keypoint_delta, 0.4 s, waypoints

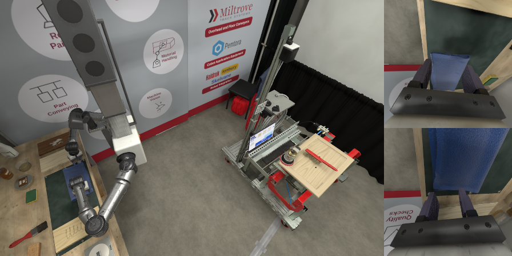R -943 1347 787, -19 97 -15, -58 -24 -78, 44. L -763 1299 504, -21 98 0, -83 -18 -52, 65. Base. Camera 1428, 1 76 65, 100 -1 0

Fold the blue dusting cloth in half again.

R479500493499498519531510500 L515460383484507550537487559
